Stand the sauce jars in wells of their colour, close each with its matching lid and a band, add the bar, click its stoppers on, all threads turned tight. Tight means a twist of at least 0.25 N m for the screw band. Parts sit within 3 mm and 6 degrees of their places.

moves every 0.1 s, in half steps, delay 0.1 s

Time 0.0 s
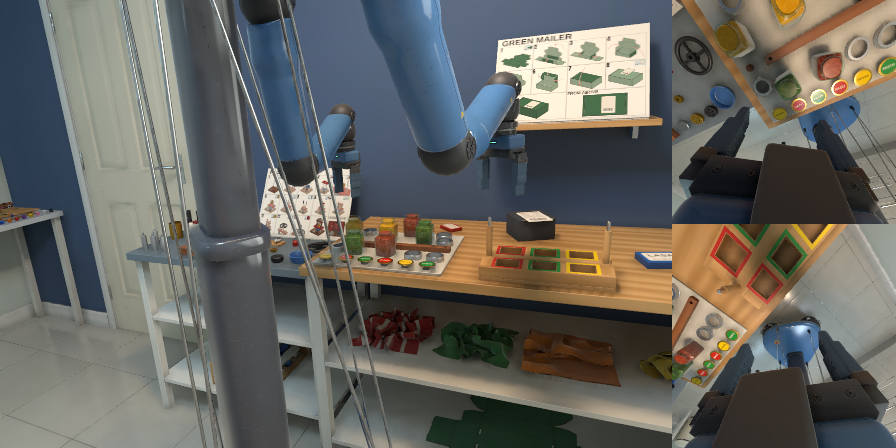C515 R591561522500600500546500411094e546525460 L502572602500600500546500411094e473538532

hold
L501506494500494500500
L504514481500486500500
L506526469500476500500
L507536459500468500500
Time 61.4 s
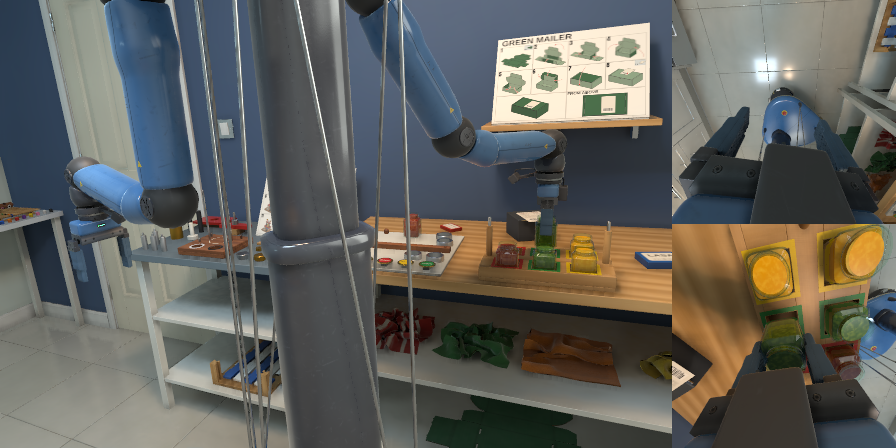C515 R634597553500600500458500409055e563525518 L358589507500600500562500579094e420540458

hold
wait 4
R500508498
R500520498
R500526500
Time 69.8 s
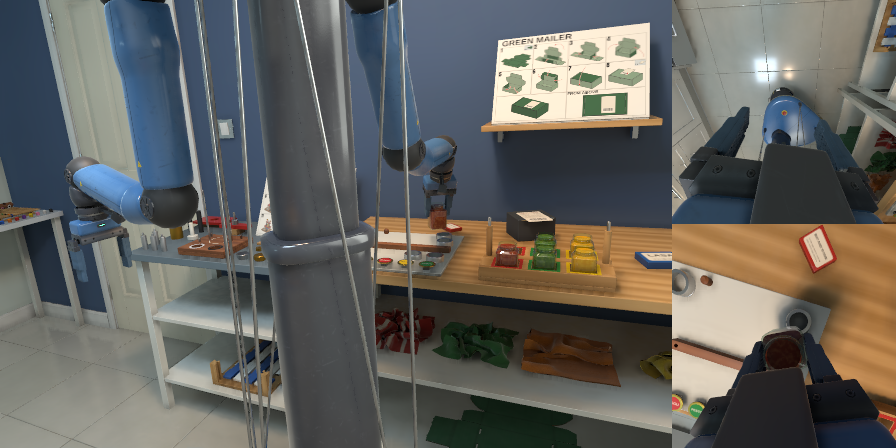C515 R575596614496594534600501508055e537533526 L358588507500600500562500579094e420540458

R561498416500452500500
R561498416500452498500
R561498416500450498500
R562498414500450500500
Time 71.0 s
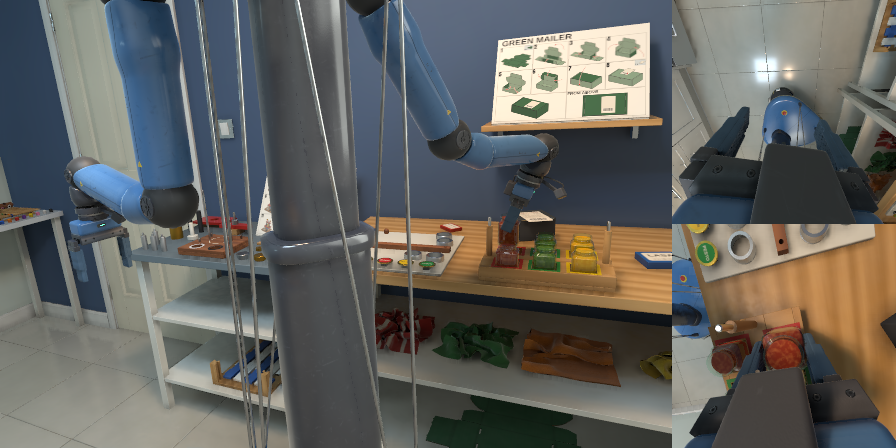C515 R612596563469594515544501590055e561526518 L358588507500600500562500579094e420540458

R504496496500498500500
hold
hold
hold
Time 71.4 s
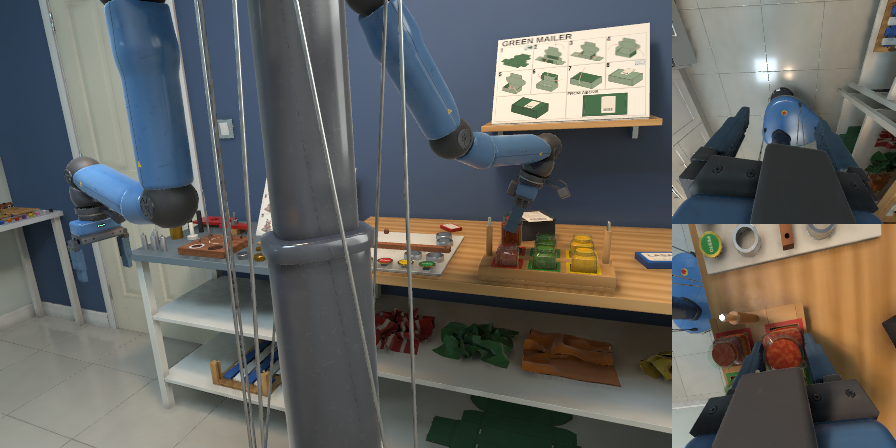C515 R613596563468594514542501591055e562526518 L358589507500600500562500579094e420540458

R500498500
hold
hold
R500508500
R498520498500502500500
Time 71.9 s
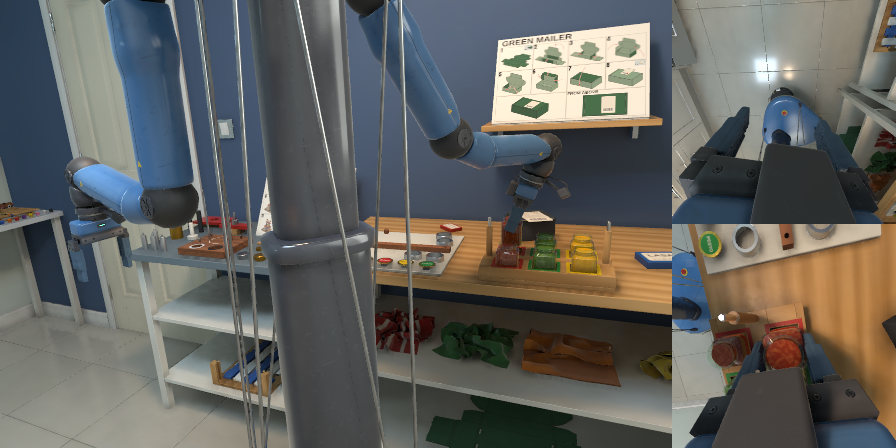C515 R613597563468594514542500591055e562526519 L358589507500600500562500579094e420540458

R498526498
R500526498500502498500
R502524500
R500524500
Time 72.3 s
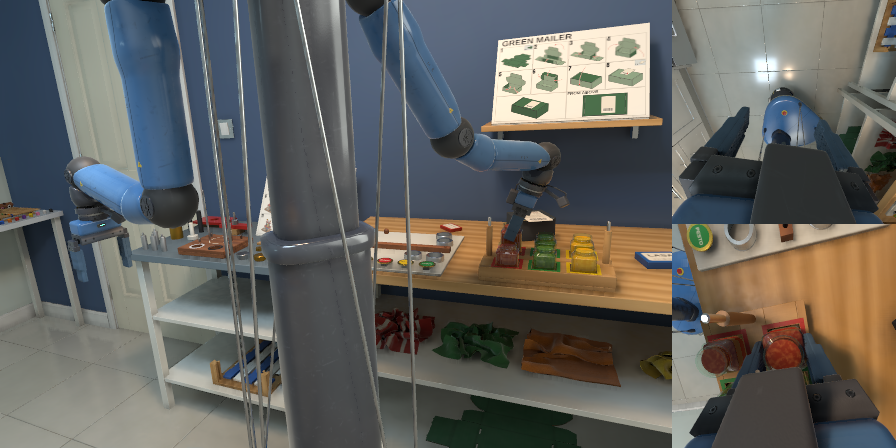C515 R613602562469594514543500590055e562526519 L358588507500600500562500579094e420540458

R500524500
R498522498
R500510498
hold
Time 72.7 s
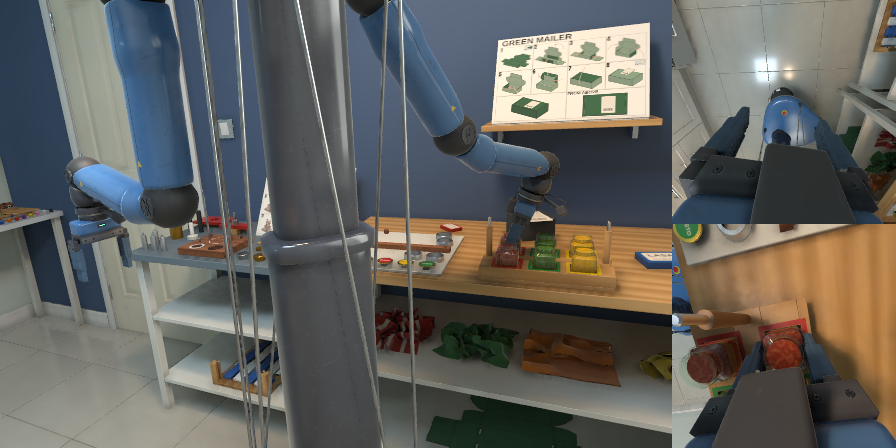C515 R613608562469594515543500590055e564524520 L358588507500600500562500579094e420540458

R500498500
hold
R500500500500500500512
hold
hold
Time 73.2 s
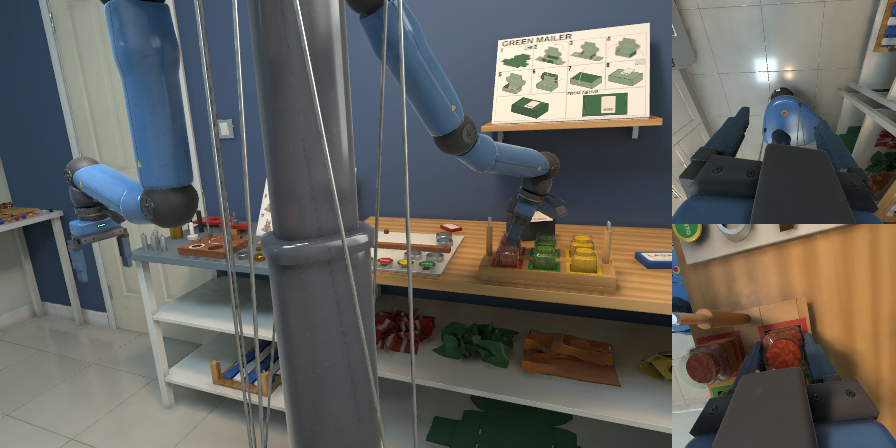C515 R613608562469594514543500590063e564524520 L358589507500600500562500579094e420540458

hold
R500496500
R500480500
R498462500
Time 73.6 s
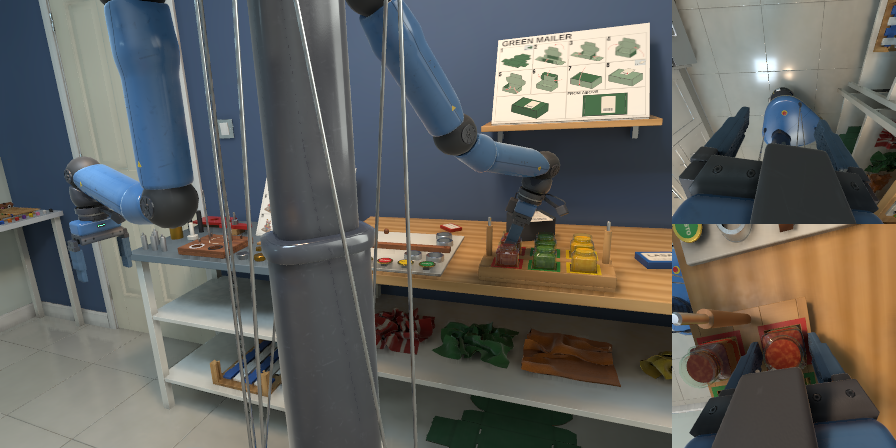C515 R613606563469594514543500590067e564525520 L358589507500600500562500579094e420540458

R496448504
R493444513500502500500
R487456540498506498500
R475474565494508497489
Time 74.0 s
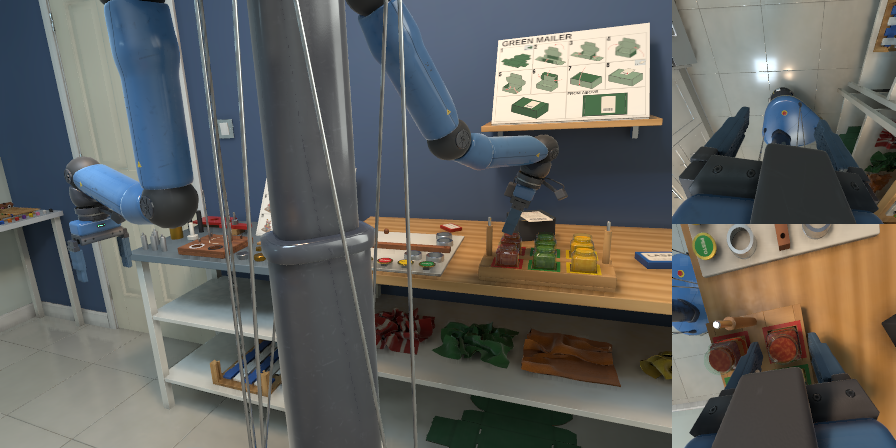C515 R611595567471594515546500589067e560527520 L358589506500600500562500579094e420540458

R463484579491512495500
R449488579491514493500
R429492561493514493500
R414494540493514493500
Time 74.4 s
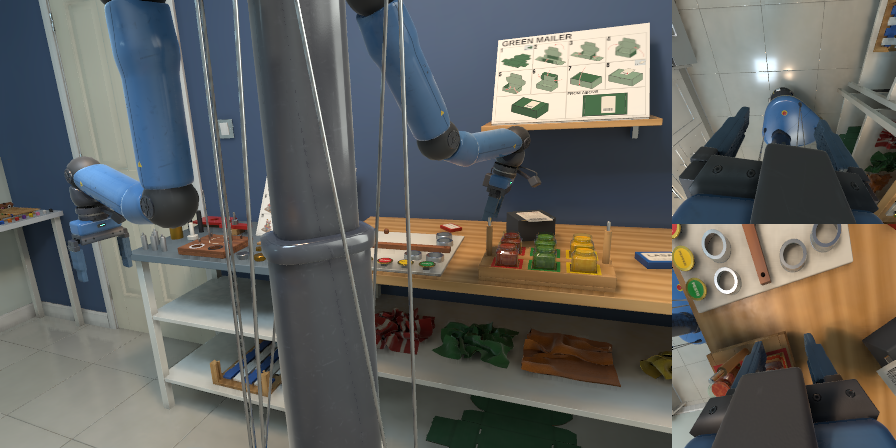C515 R600592583477597511554504584056e553528525 L358589507500600500562500579094e420540458

R404498519493514493500
R400502506495514493500
R401508496495514493500
R402516489493514495500
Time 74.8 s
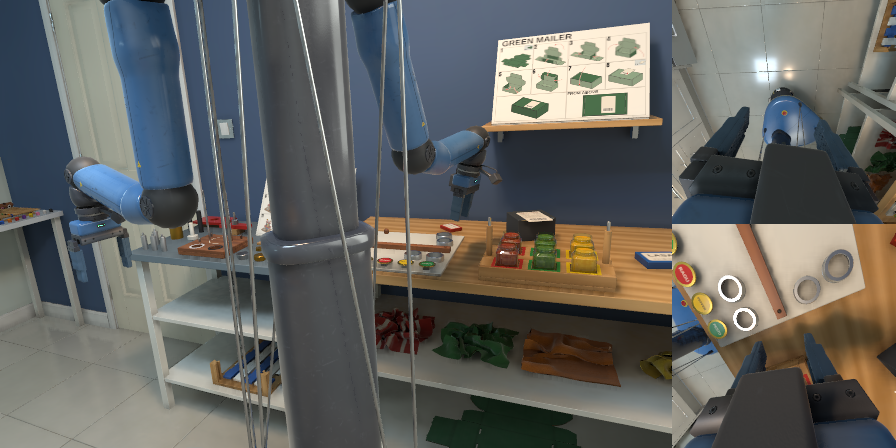C515 R578593585484598508563504577056e537535519 L357589507500600500562500579094e420540458

R405522483493514495500
R409528476495514493500
R410530470495514493500
R409532466495514495500
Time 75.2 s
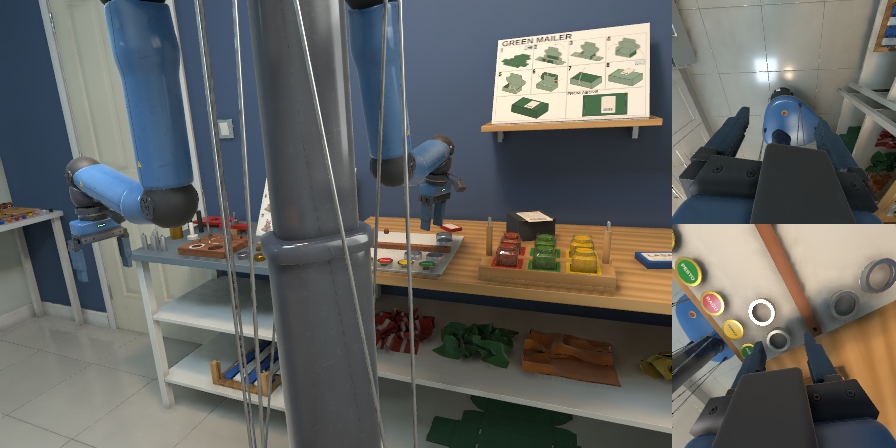C515 R560598581490599505571503570056e527538510 L358589507500600500562500579094e420540458

R409532466495514495500
R412532468495512493500
R416532470495512493500
R420530471495512495500
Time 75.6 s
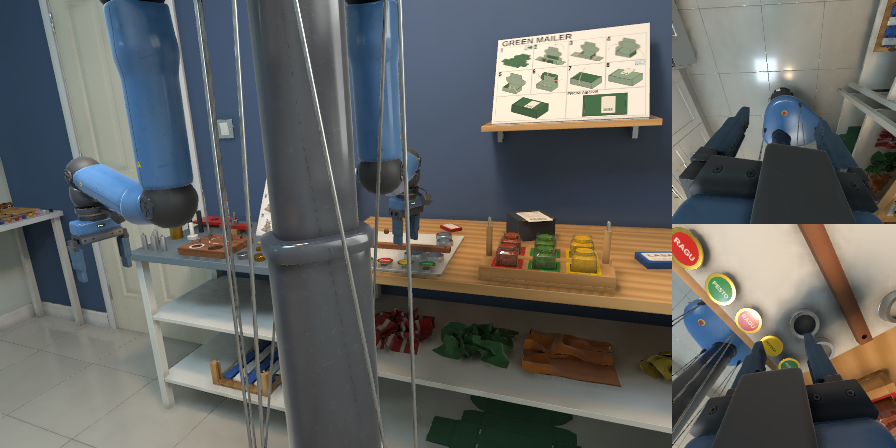C515 R537606573497600502579501562056e519540495 L357589507500600500562500579094e420540458

R439522477498510496500
R460514485500508498500
R479508492
R494502499500500500500
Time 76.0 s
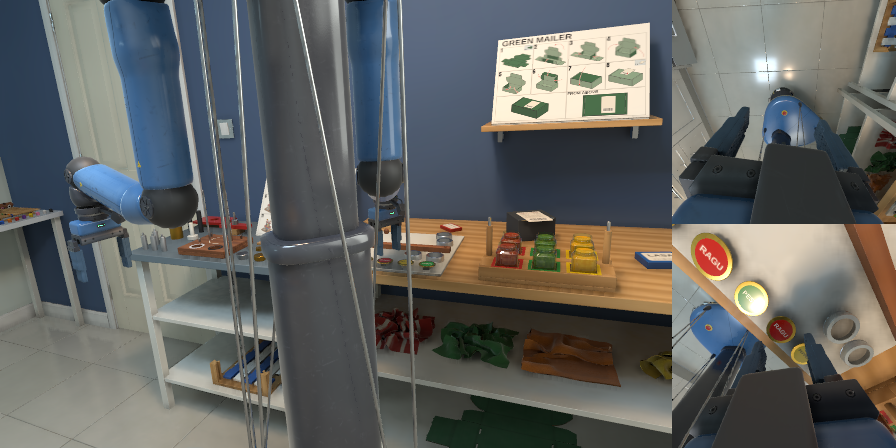C515 R527609569500600501582500557056e518539490 L357589507500600500562500579094e420540458

hold
hold
hold
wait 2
R498514504
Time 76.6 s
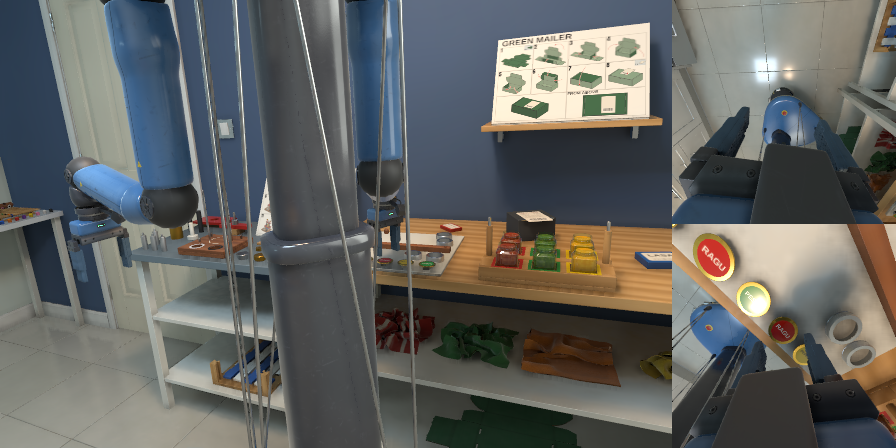C515 R527609569500600500582500557056e518539490 L358589507500600500562500579094e420540458

R495530509498500500500
R493534511
R495530509
R496516504
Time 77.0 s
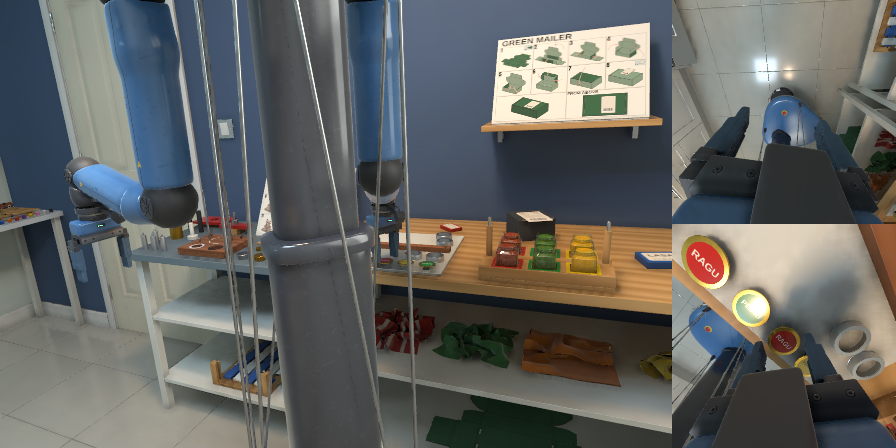C515 R526616571500600499582500557056e519540494 L358589507500600500562500579094e420540458

hold
R500500498
R500500498500500500487
hold
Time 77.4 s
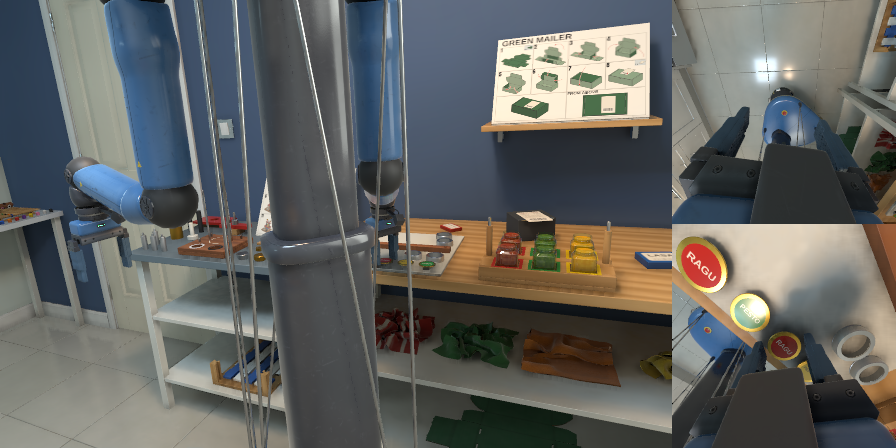C515 R526617571500600500582500557056e519540494 L358589507500600500562500579094e420540458

hold
hold
hold
hold
hold
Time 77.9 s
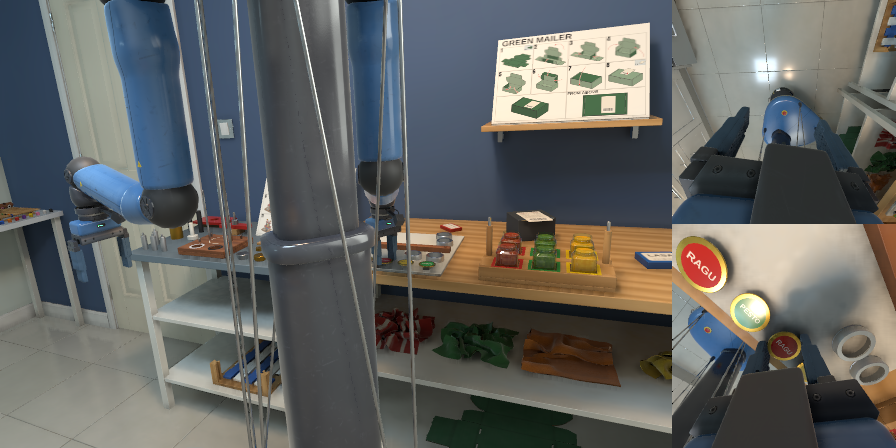C515 R526617571500600500582500557046e519540494 L358589507500600500562500579094e420540458

R502500500500500500496
hold
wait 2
R504480498500502500500
R513462494500504500500
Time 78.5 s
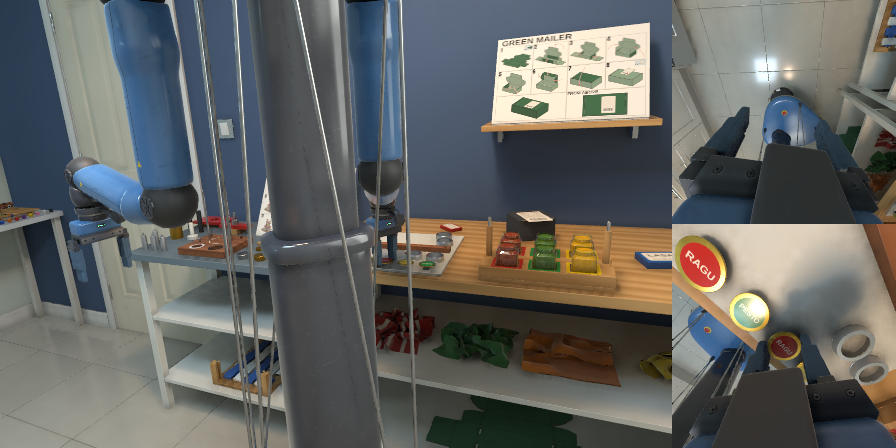C515 R526616571500600499582500557046e519540494 L358589507500600500562500579094e420540458

R538456483500512500500
R563454472500520500500
R580454464500524500500
R586454464500528500500
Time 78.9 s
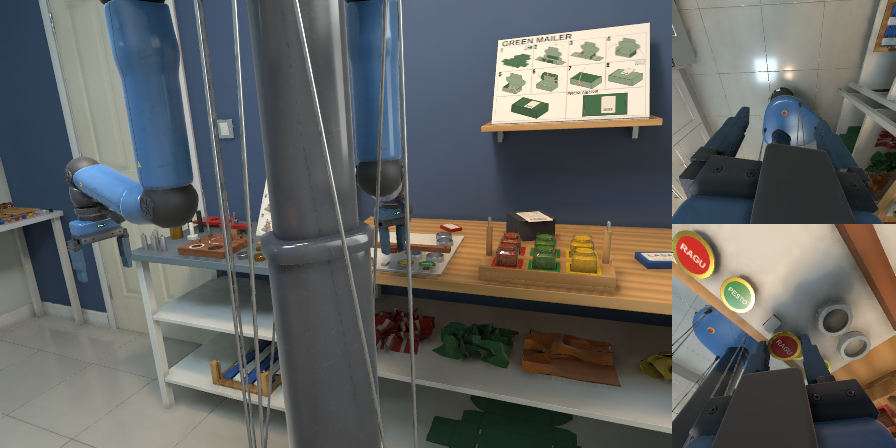C515 R534608568499600500587501550046e518539490 L357589507500600500562500579094e420540458

R590458461498528498500
R592462461498528498500
R594468461500528498500
R596474459498528498500
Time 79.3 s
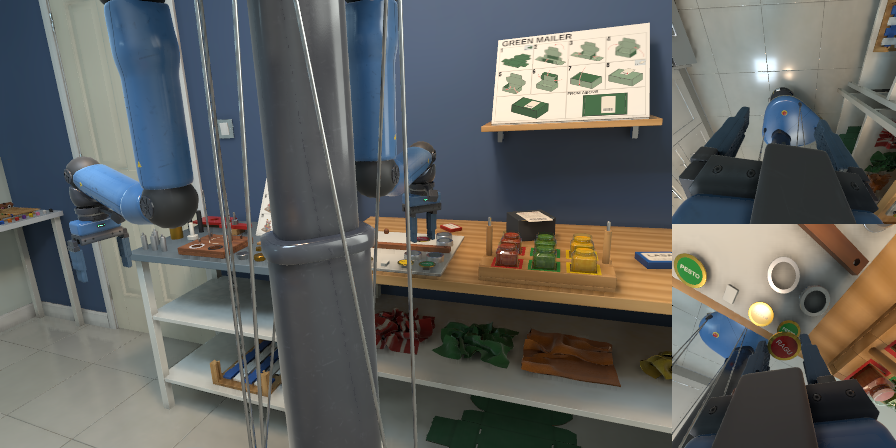C515 R557597558499600500596501527046e515539491 L358589507500600500562500579094e420540458

R598482458498528498500
R600488458500528498500
R600494458500528500500
R600498458498528500500
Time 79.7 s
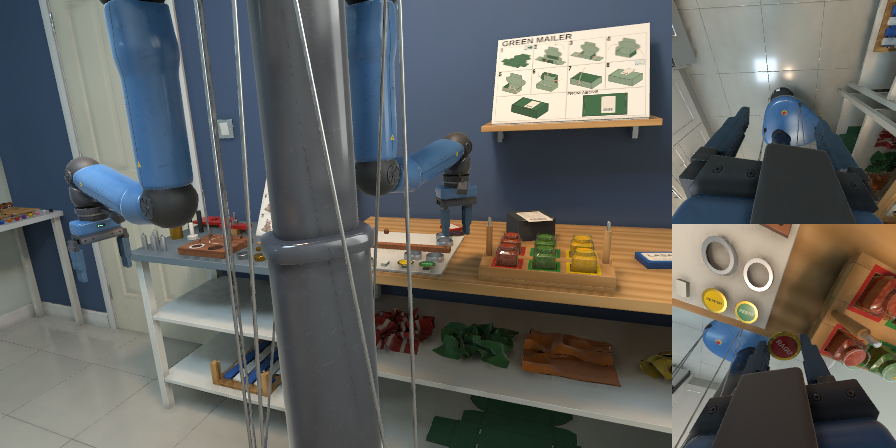C515 R575594550499600501600501509046e517540495 L357589507500600500562500579094e420540458

R598500460498526498500
R590500463498524498500
R567500472498518498500
R540500483500512498500
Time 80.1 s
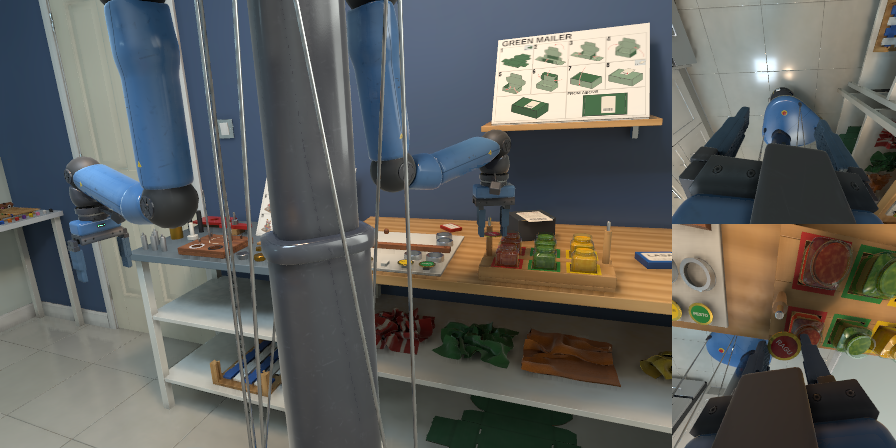C515 R596594541499600500599501489046e527539502 L358589507500600500562500579094e420540458

R521500491
R511500495500504500500
R506498497
hold
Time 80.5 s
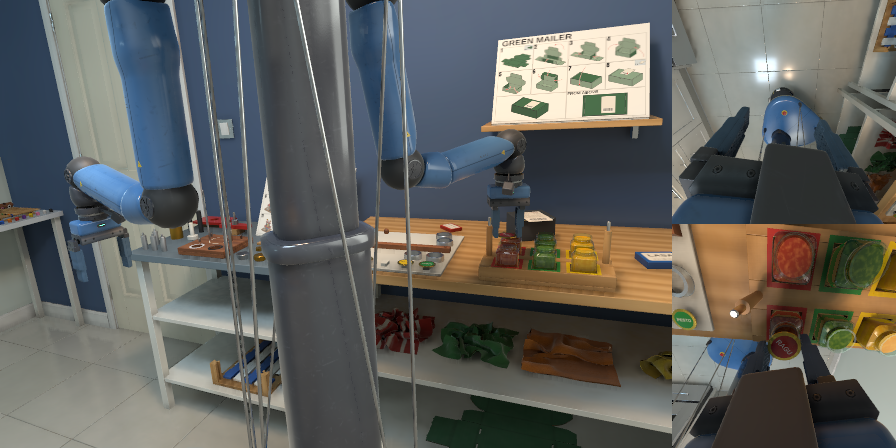C515 R603594538499600500598501482046e532539503 L357589507500600500562500579094e420540458

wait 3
R500500500
hold
hold
R500510502
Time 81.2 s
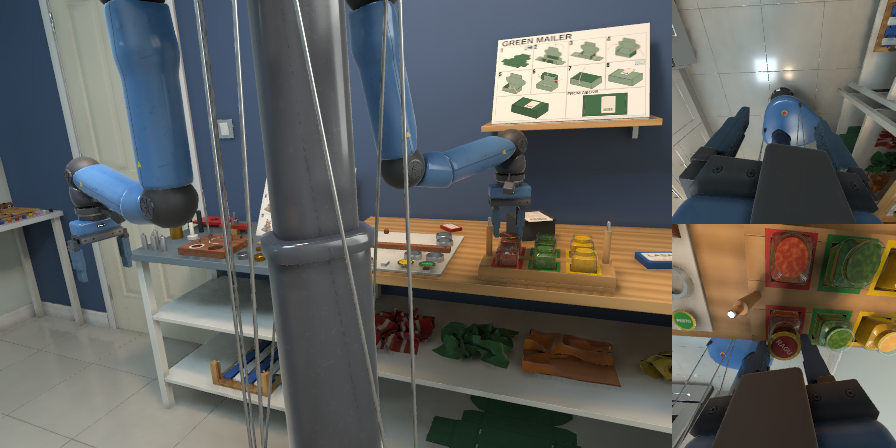C515 R603594538499600500598501482046e532539503 L358589507500600500562500579094e420540458

R502522502
R502524502500500498500
R500520500
R498512500
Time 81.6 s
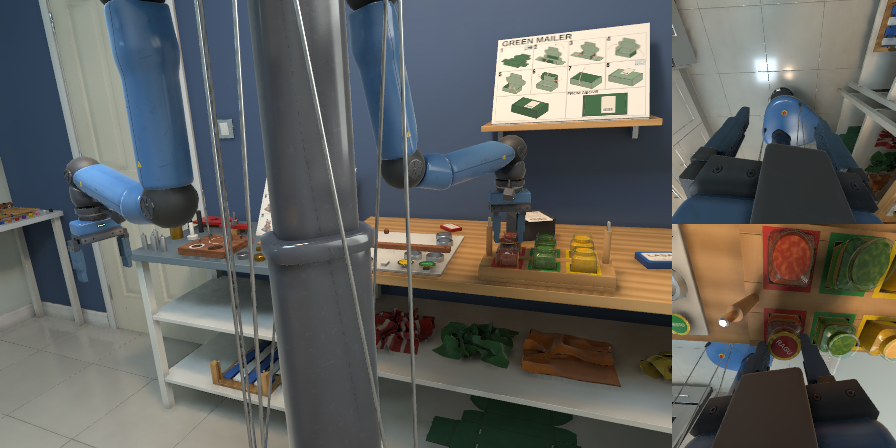C515 R603598539500600500598500482046e531539503 L358589507500600500562500579094e420540458

hold
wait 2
R502500500500500500510
hold
hold
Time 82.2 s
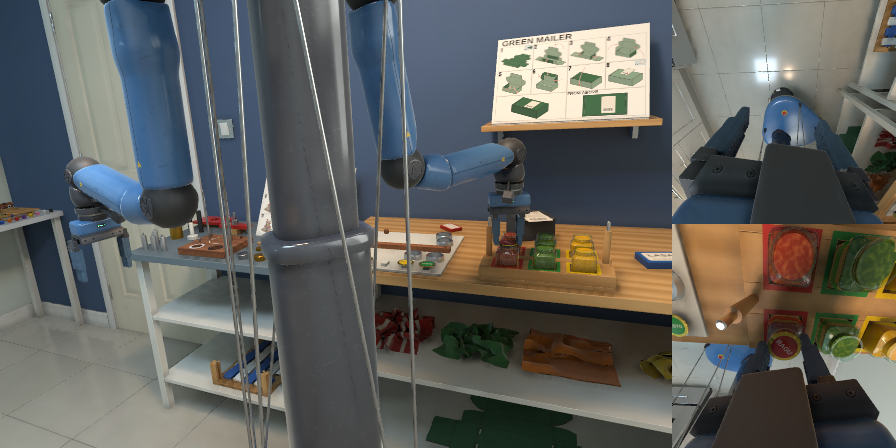C515 R603599539500600500598500482046e532539503 L358589507500600500562500579094e420540458

hold
hold
hold
R496490500
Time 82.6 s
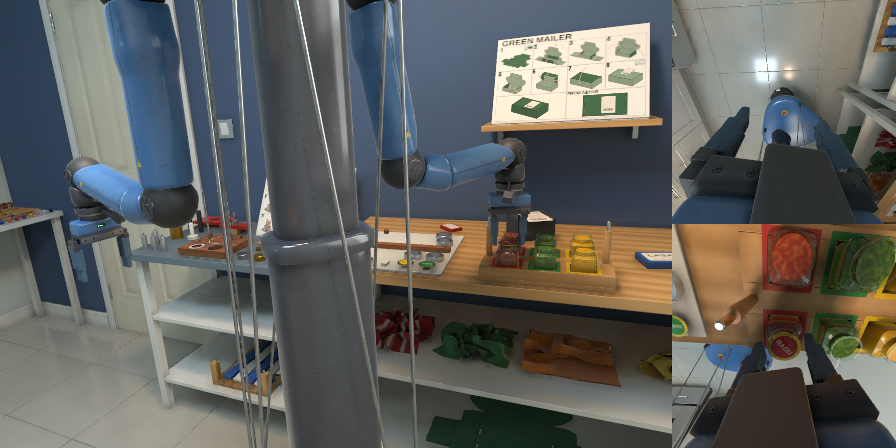C515 R603599539500600500598500482056e532539503 L358589507500600500562500579094e420540458

R492474501500498500500
R474468503500494500505
R444474507500486500500
R421482509500480500500
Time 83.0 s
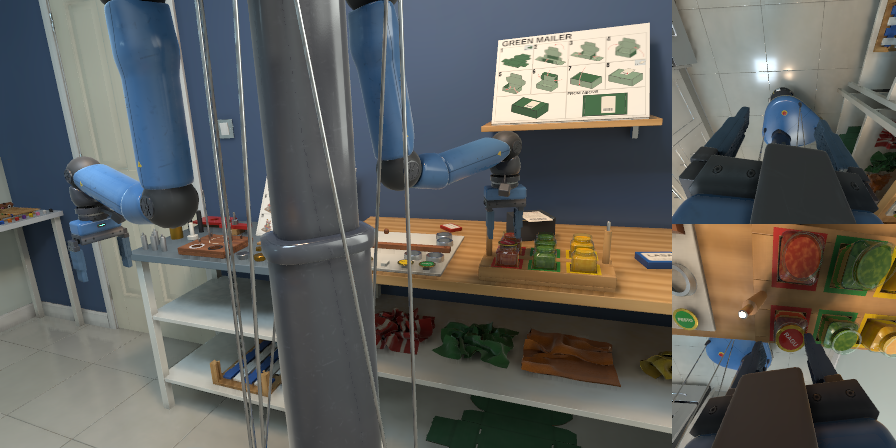C515 R596593540500600500599500487056e526539501 L358588507500600500562500579094e420540458

R409484513500478500500
R417486516500480502500
R440492519500484502500
R457508531500484502500
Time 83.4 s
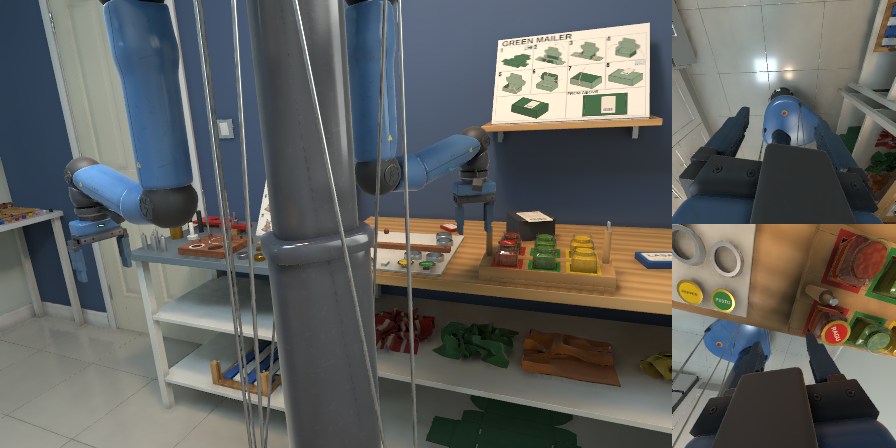C515 R580590543500600500600500501061e517540496 L357589507500600500562500579094e420540458

R465526546500482502500
R467540560500480500500
R464550573500478500500
R463554577500476500500
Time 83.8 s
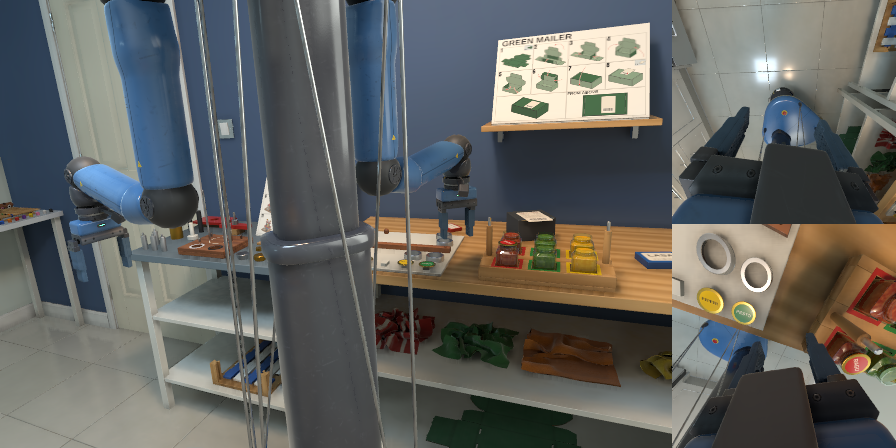C515 R571599556500600499598500518061e519540496 L358588507500600500562500579094e420540458

R464554575502476500500
R471546562502480502500
R481534545502486502500
R489520527502492500500
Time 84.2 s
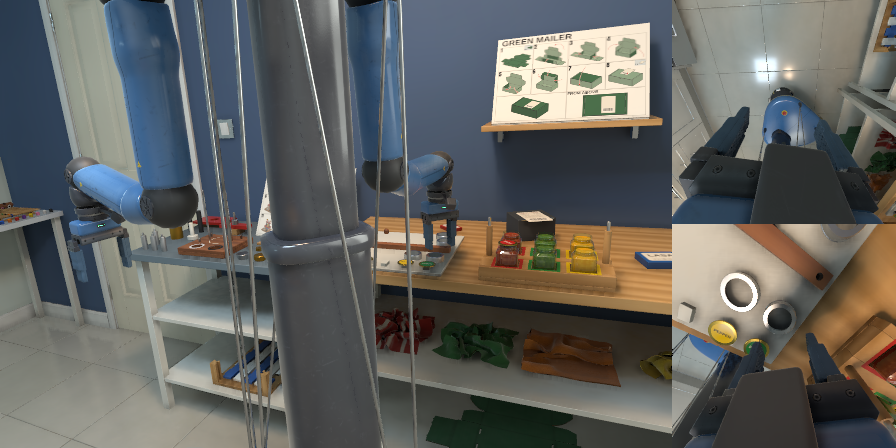C515 R565608569500600499595500532061e522539501 L357589507500600500562500579094e420540458

hold
hold
hold
hold
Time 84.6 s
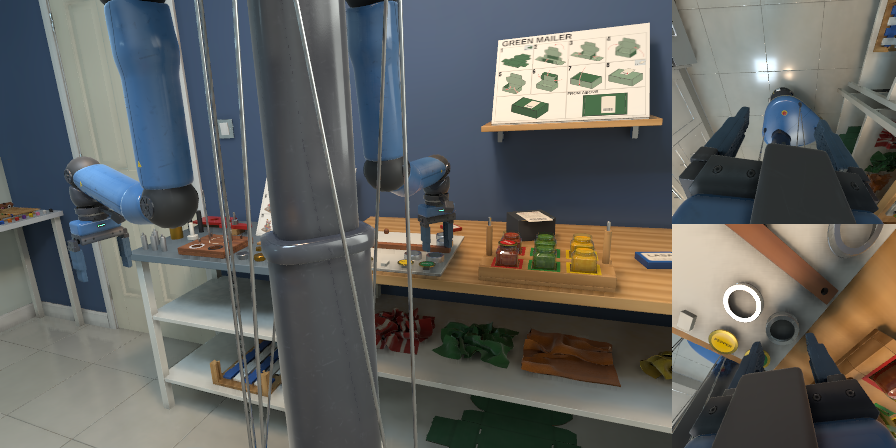C515 R564610571500600500594500534061e523539503 L358589507500600500562500579094e420540458

R500500500
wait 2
R498510502
R497522506
R497528510
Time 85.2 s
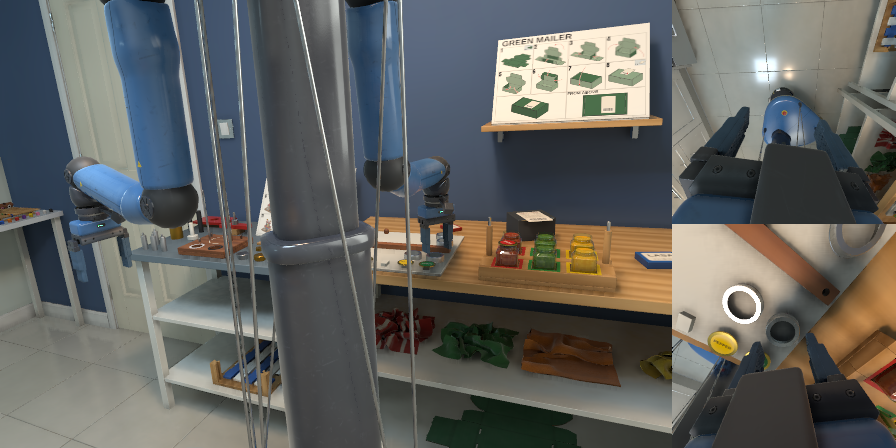C515 R564612571500600500594500534061e523539504 L358589507500600500562500579094e420540458

R497530510
R497526508500500502500
R497520506
R498510504
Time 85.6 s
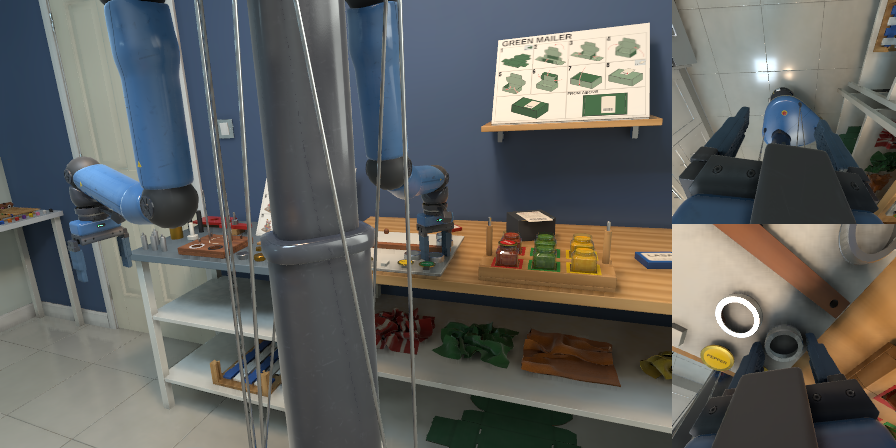C515 R563618574499600500594501534061e525539507 L358589507500600500562500579094e420540458

hold
hold
R500500498500500500483
hold
R500500500
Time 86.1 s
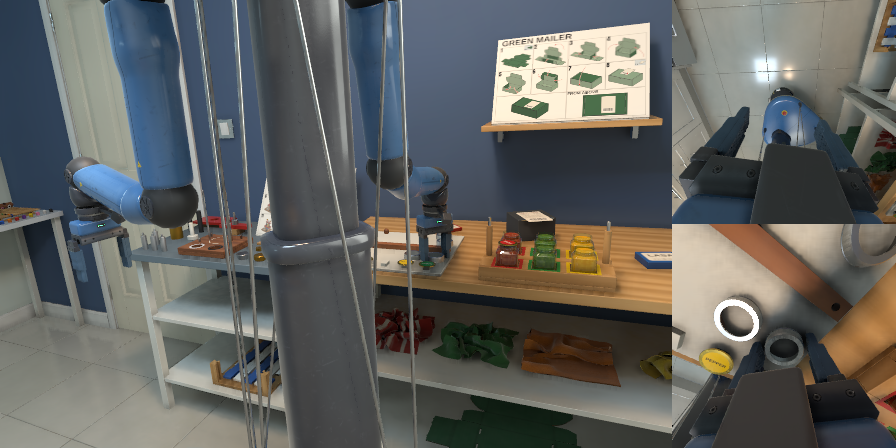C515 R563619574499600500594501534061e525539507 L357589507500600500562500579094e420540458

hold
hold
hold
R502480496500496500491
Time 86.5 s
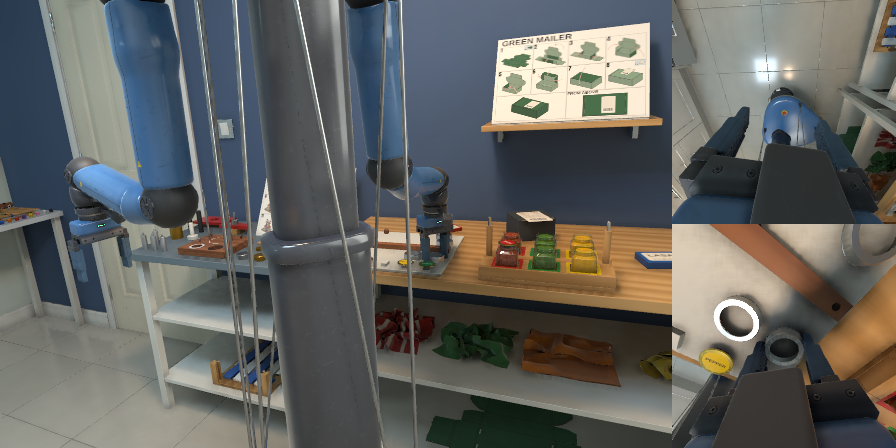C515 R563619574499600500594501534051e525539507 L358589507500600500562500579094e420540458

R507458487500490500500
R518444464500472500500
R527438438500452500500
R534434426500442498500
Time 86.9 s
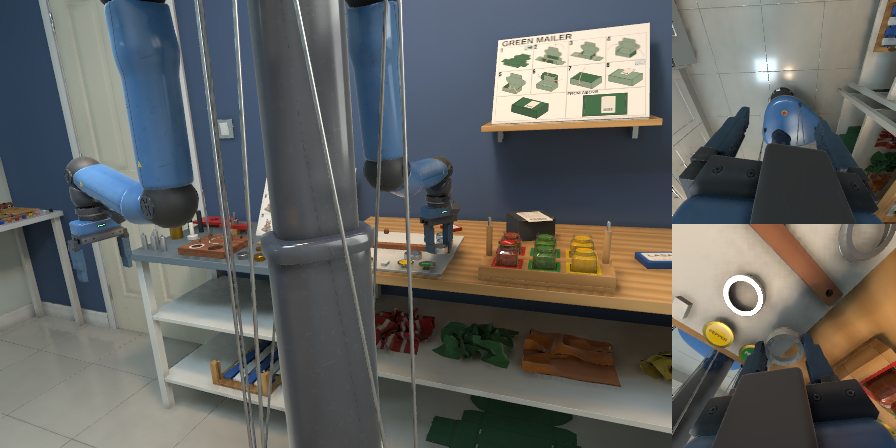C515 R566609568499600500587501548051e523539503 L358589507500600500562500579094e420540458

R537434421500438498500
R541438419498436500500
R545444420498436500500
R548462430498444498500
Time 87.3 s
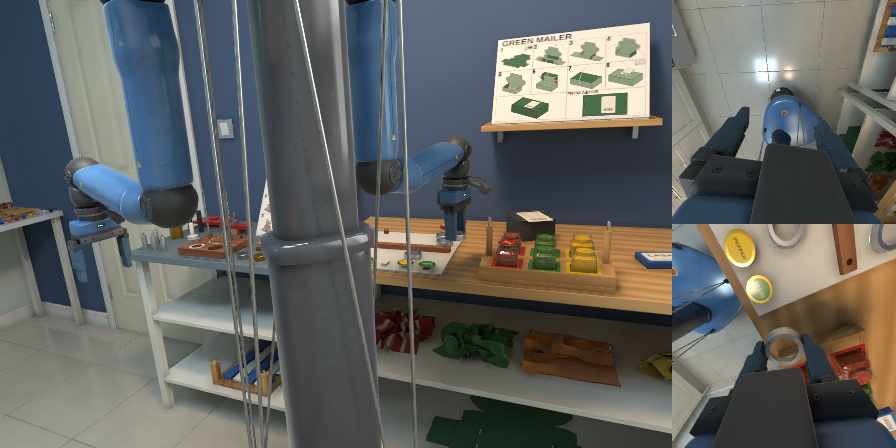C515 R574595551500600501555500583051e518540495 L357589506500600500562500579094e420540458

R552480442498450498500
R551492454498456500500
R554500465498460500500
R570510480498452500500
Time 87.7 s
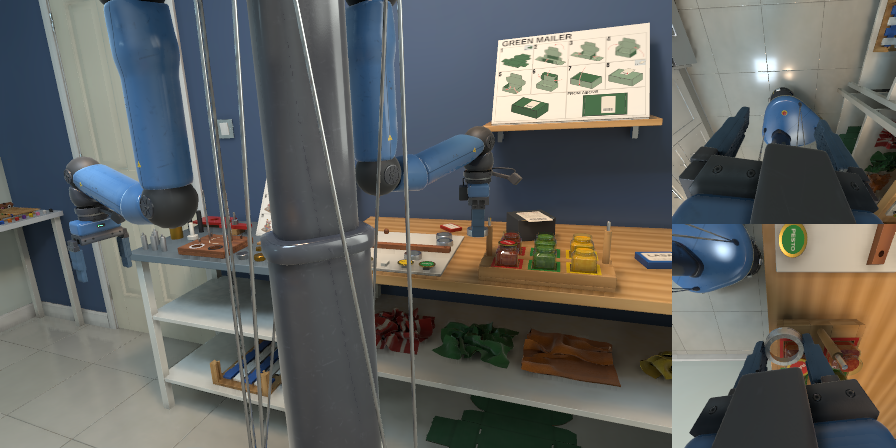C515 R585591539500600500522500598051e518540496 L357589507500600500562500579094e420540458

R584516494500446498500
R569514504500458498500
R543510507500474498500
R521506506500484500500
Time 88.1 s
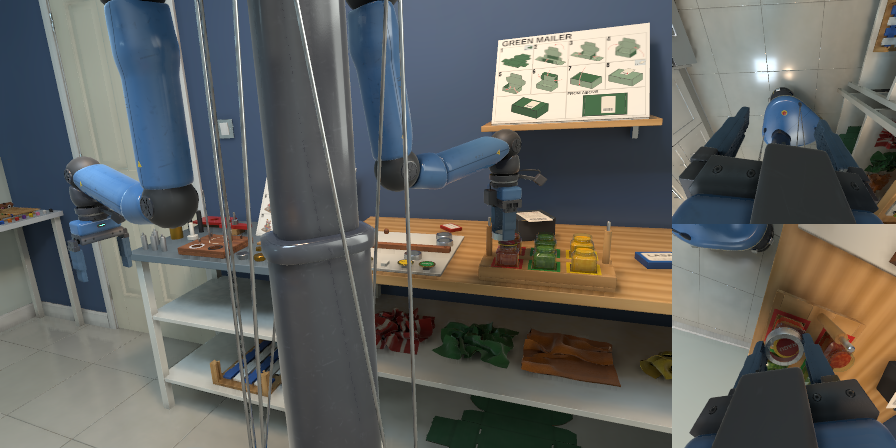C515 R600594538500600499488501599051e528539502 L358588507500600500562500579094e420540458

R511502505500492500500
hold
hold
hold
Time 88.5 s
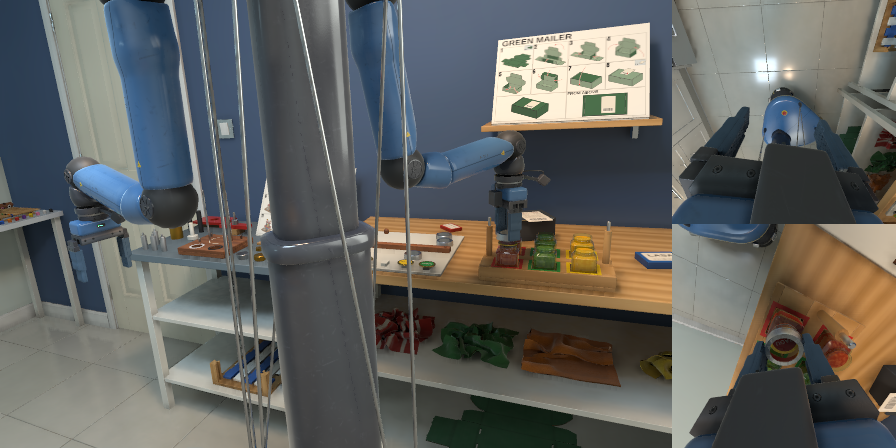C515 R602594539500600499482501598051e531539503 L357589507500600500562500579094e420540458

hold
hold
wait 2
R502502500
R502506500
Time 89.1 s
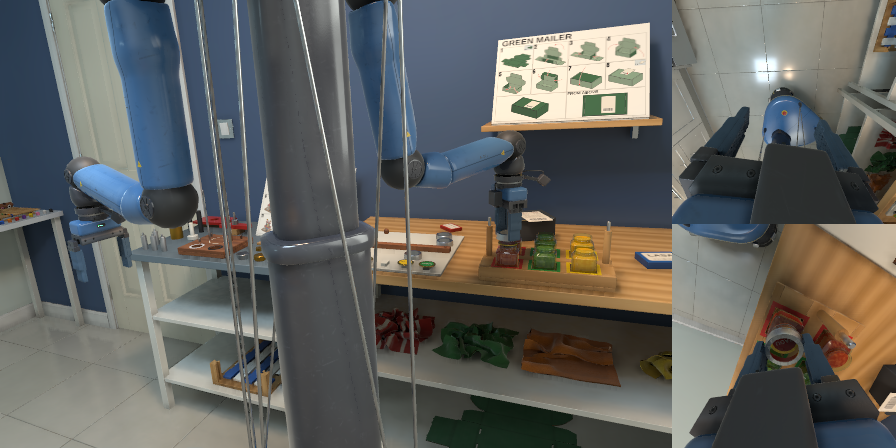C515 R603595539500600499483501598051e531539503 L357589507500600500562500579094e420540458

R502508500
R502508500
R502510500
R500510500
